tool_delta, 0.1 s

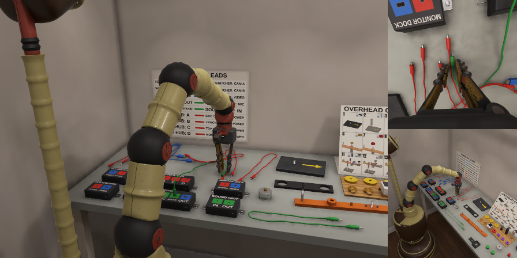R 109 634 1303, 0 100 0, -91 0 41, 21. Base. Camera 1489, -1 33 94, 100 4 0

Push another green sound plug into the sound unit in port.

R500505508500499500500
